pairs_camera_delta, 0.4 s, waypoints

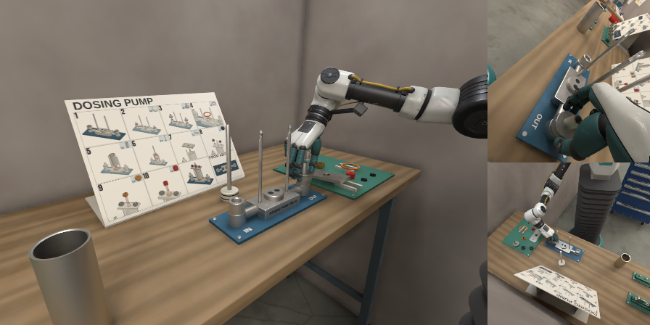R 162 28 663, 0 94 33, -77 21 -60, 45, tips 15 16 124, 24 77 126, 6 77 125, -10 40 66, -22 39 59. Base. Camera 1133, -1 -95 -33

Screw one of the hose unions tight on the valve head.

position x=+0 y=+0 z=+1 rotation rx=-0.1 ry=+2.6 rz=+0.9 grip=-20 thumb thumb_x=+0 thumb_y=+9 thumb_z=-1 index index_x=-1 index_y=-7 index_z=+0 middle middle_x=+0 middle_y=-8 middle_z=-1 ring ring_x=+0 ring_y=+0 ring_z=+0 little little_x=+0 little_y=+0 little_z=+0 | base forward=+0 left=+0 turn_left=+0.0
